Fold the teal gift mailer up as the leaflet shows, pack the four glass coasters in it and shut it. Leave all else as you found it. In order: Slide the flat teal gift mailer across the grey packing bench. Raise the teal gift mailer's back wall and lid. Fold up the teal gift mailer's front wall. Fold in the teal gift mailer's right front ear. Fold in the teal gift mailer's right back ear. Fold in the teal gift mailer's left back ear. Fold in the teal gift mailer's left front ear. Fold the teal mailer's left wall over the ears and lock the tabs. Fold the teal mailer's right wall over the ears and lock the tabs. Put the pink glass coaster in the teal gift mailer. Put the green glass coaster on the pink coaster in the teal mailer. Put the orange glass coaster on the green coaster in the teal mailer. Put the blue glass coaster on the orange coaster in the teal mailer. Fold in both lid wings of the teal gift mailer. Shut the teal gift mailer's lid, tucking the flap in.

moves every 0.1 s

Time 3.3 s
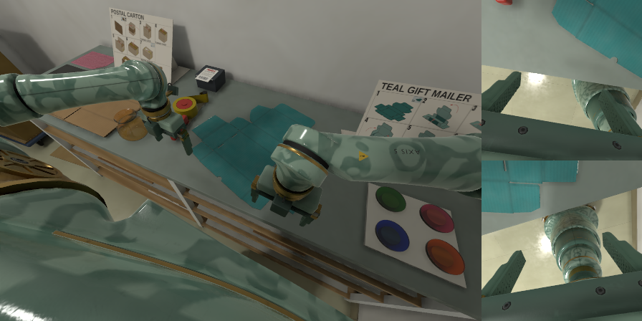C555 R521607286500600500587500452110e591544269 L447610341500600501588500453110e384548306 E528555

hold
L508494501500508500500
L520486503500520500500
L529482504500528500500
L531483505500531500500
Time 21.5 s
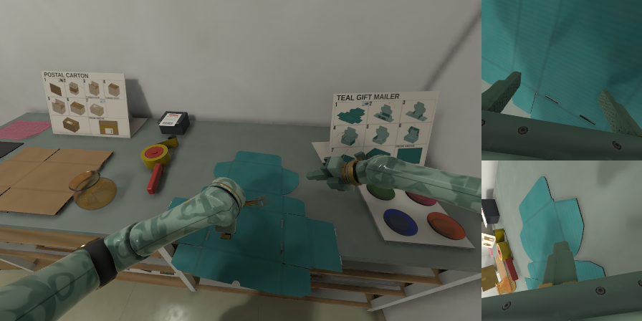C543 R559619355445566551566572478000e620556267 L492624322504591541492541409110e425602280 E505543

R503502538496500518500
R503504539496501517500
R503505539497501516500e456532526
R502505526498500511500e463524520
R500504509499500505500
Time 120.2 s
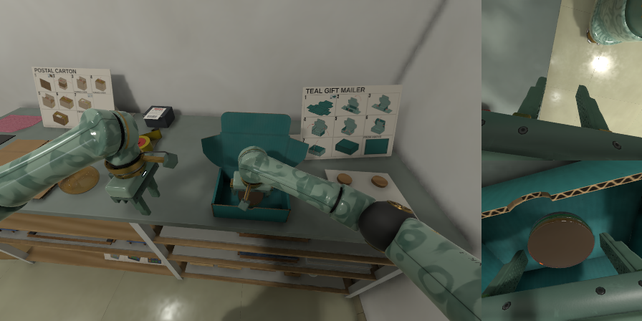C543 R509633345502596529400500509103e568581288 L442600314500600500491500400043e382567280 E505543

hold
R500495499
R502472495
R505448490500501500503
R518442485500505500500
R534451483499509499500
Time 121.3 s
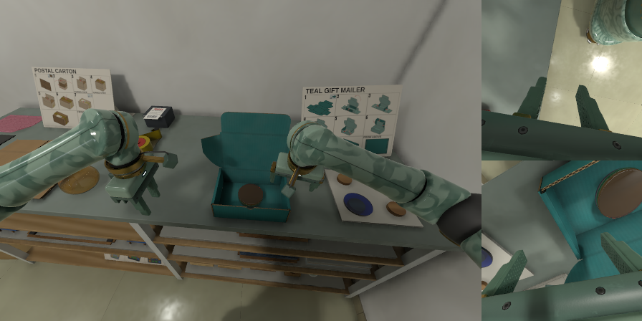C543 R542610337509596528405499531106e598569283 L441600314500600500491500400043e382567280 E505543

R569505503
R569503502500496500500e539501464
R568501500500491499500e537500461
R568502496501487499500
R566504494501485499500
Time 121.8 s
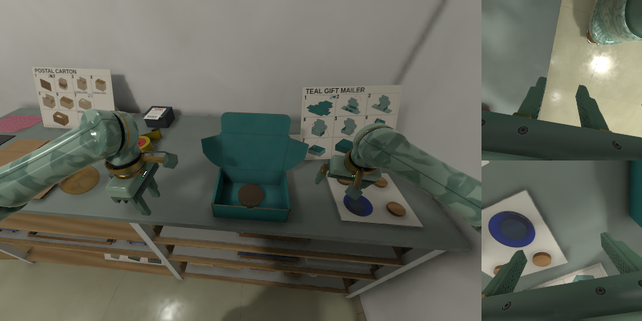C543 R578613337506596529402500522106e618569264 L442600315500600500491500400043e382567280 E505543

R563512491500483499500
R555517490500482500500
R533513492501488500500
R512504497
hold
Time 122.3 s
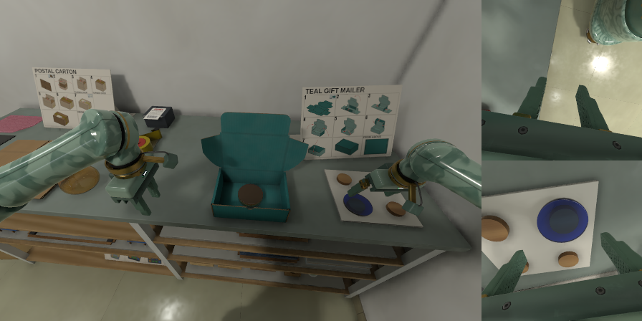C543 R600618333499595530400499500106e627567249 L441600315500600500491500400043e382567280 E505543

R499500500
R499503499
R497519500
R494535501
R496537501
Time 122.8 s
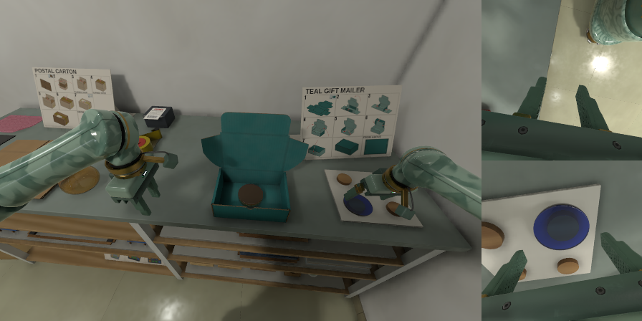C543 R599626333500596530400500500106e626570250 L442600315500600500491500400043e382567280 E505543

R498528500500500500493
R500514499
R499504499
hold
R500500500500500500460
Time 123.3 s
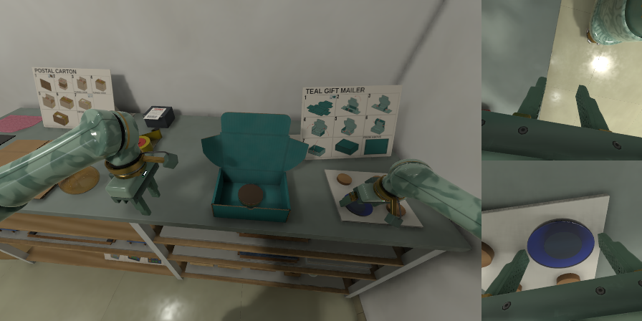C543 R598633333500596529400500500099e624573250 L442600315500600500491500400043e382567280 E505543

R500500500500500500460
R500500499500500500490
R500500499500500500490
R500499500500500500490
R500493500
R498483500500501500500
R487466503500506500500
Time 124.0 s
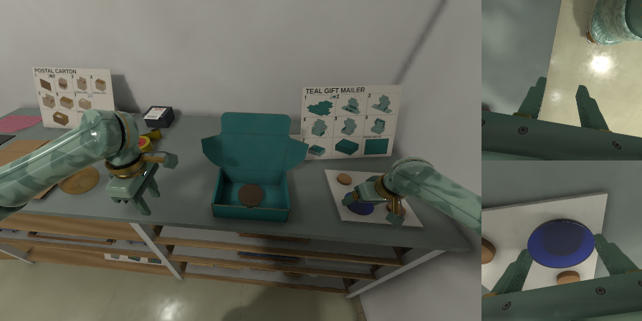C543 R598630333500596529400500500088e624572250 L441600315500600500491500400043e382567280 E505543

R473454506500512500500
R455458508499515500500
R442471508499516500500
R435483506499515500500
R433489503500513500500
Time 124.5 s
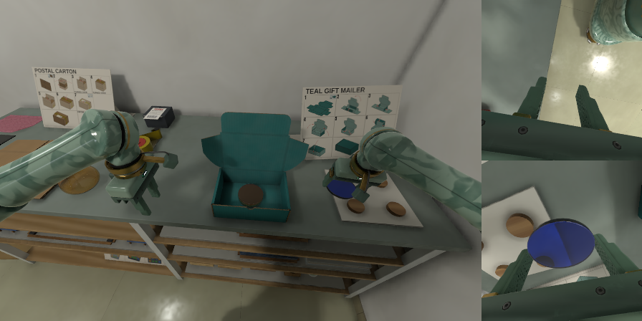C543 R575614337507596528403500525088e616570266 L442600315500600500491500400043e382567280 E505543

R432494499500510500500
R431497497500506501500
R431498496500500501500
R431498497500493501500
R432497499500489500500e453505524
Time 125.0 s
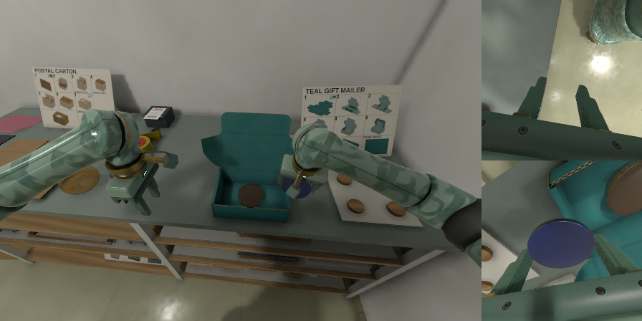C543 R543612337510596528405500532088e595571284 L442600315500600500491500400043e382567280 E505543

R432496503500487500500
R434494511500486501500
R441492518501487501500
R464494514501491501500
R486497505
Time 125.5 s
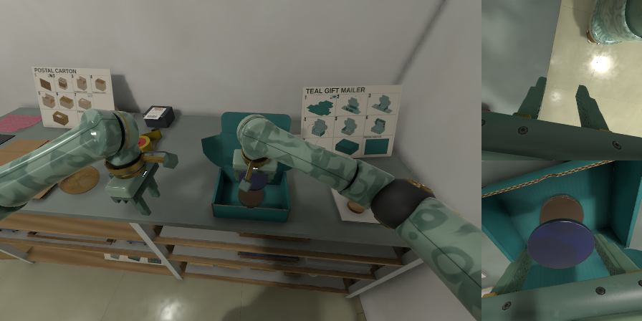C543 R509609342503596528400501509088e570570293 L442600314500600500491500400043e382567280 E505543

hold
hold
hold
hold
R501519504
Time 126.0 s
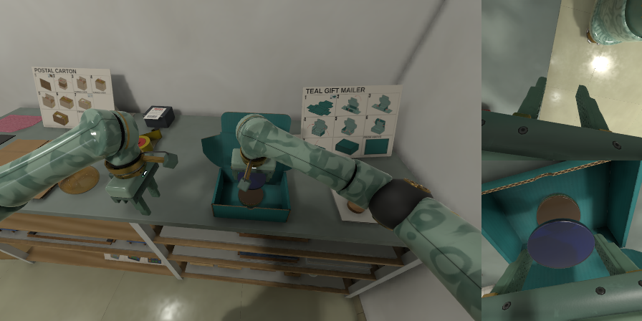C543 R508609343502596529400500509088e570570293 L442600314500600500491500400043e382567280 E505543

R501539507
R501548506
R500542502
R500529500
R500517499
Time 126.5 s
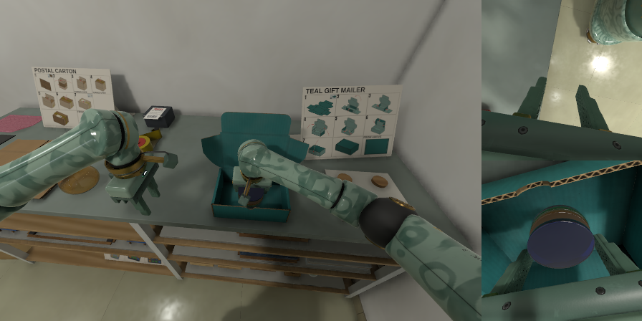C543 R509629345502596529400500509088e568580289 L442600314500600500491500400043e382567280 E505543

hold
R500502499500500500515
hold
hold
hold
